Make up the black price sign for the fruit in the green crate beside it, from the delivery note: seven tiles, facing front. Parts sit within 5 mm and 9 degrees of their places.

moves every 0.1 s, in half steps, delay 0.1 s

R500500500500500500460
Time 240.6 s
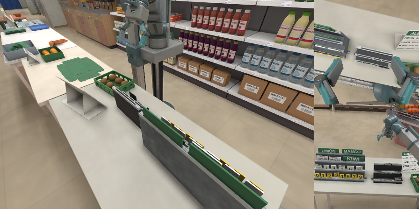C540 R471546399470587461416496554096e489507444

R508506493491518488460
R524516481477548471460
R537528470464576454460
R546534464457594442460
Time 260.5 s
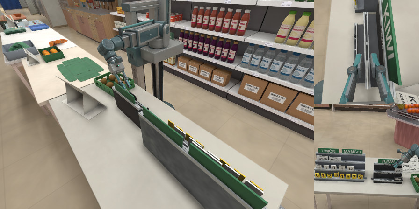C540 R455606418544576452426501433017e443563466

R600490391498500499500
R601496389
R601500389497500498500
R601502389
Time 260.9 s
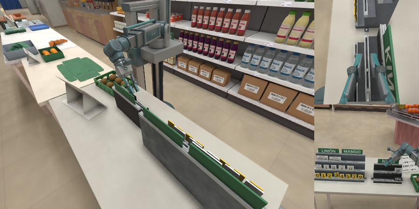C540 R470604402544576452426500433017e455562451

R601502389
R603502390
R601502389497500496500
R601502389
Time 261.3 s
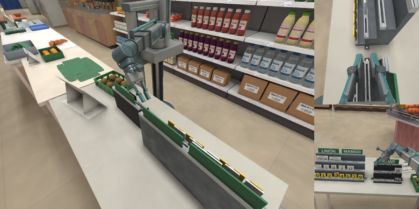C540 R485604385544575451426500433017e467563435

R600502391
R600502391
R603502390498500499500
R603502390
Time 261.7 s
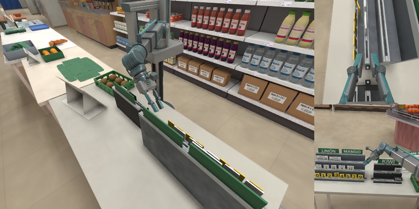C540 R501605368545574451426501433017e479563419

R601502389497500498500
R601502389
R601502389
R603502390
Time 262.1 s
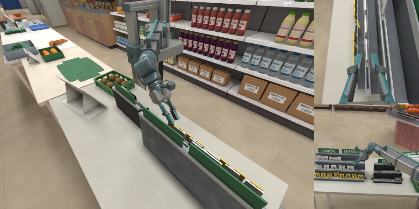C540 R518605349546574450426500433017e492564402

R601502389498500499500
R601502389
R601502389
R601502389498500499500
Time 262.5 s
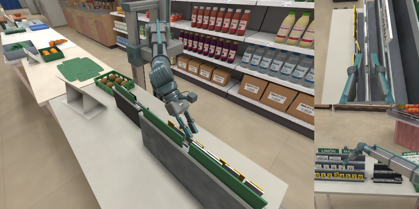C540 R531605334546573450426500433017e506564385

R600502391
R594502397497500498500
R587502406
R573502422
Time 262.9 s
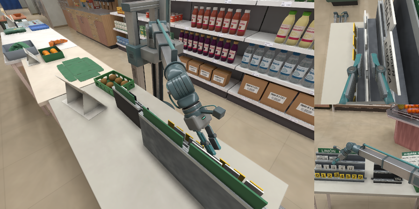C540 R546606317546573449426500433017e518565369

R557500438
R537500459
hold
hold
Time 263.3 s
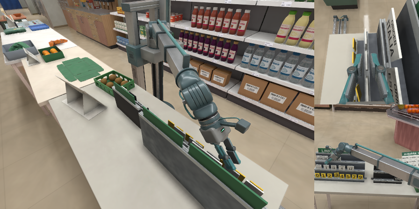C540 R555606307547572449426500433017e525565362

hold
hold
R502514501501500498500
R502528501
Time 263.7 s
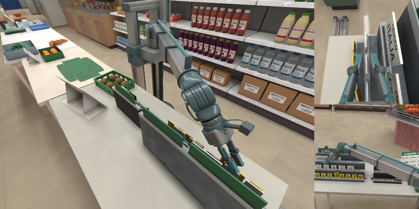C540 R555606307547572449426500433017e525566361

R502544501
R500552500
R500552500
R500544500
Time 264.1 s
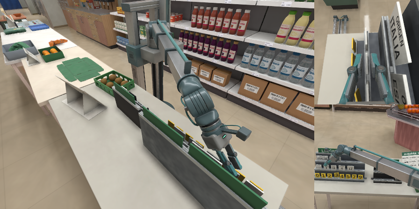C540 R556613307547572449426501433017e525572361

R500530500
hold
hold
hold
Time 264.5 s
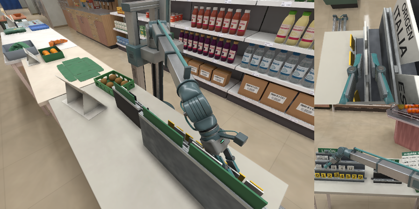C540 R556617307547572449426501433017e525575361

hold
R500500500500500500483
hold
hold
hold
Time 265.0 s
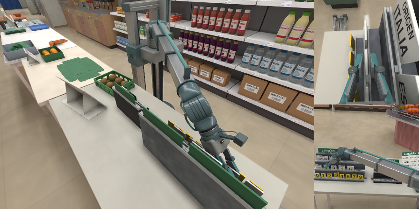C540 R556617307547572449426501433004e525575361

hold
hold
R500496500
R500480500
R500458500
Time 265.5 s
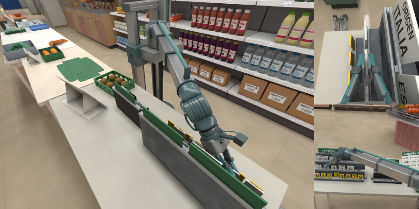C540 R556617307547572449426501433004e525575361

R499428502
R496402507
R488380521
R477372537
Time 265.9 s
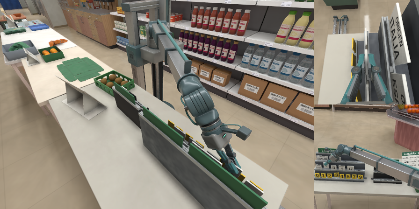C540 R555606308547572449426501433004e525564362

R461386565
R447410592
R433448612
R426478624
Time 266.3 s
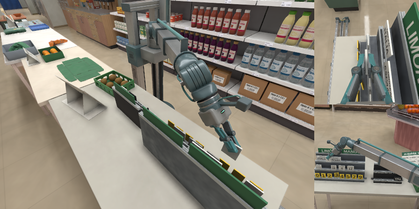C540 R550590318547572449426500433004e519550374

R420506627
R420520627
R416526625
R413528623
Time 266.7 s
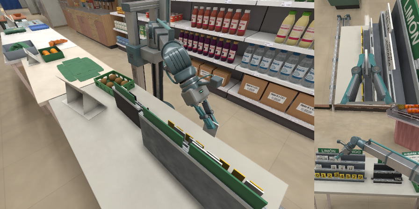C540 R538589337547572449426500433004e507551393

R409528621
R404530618
R402530617
R399530615
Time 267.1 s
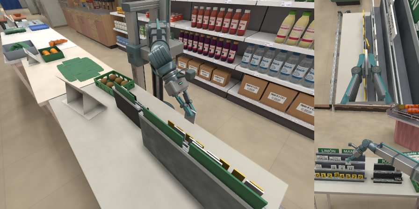C540 R522594357547572449426501433004e495556412

R396528612
R396528609
R392528607
R390528606
